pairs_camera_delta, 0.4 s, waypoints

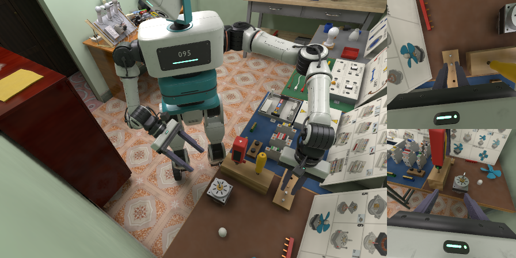R 7 115 755, 76 63 18, -45 70 -55, 82. L 334 208 690, 3 73 68, -84 -35 41, 23. Base. Camera 759, -10 -65 -75

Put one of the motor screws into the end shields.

R: position x=+0 y=+0 z=+0 rotation rx=-0.1 ry=+0.0 rz=-0.1 | L: position x=+1 y=+21 z=+18 | base forward=+0 left=+0 turn_left=+0.0
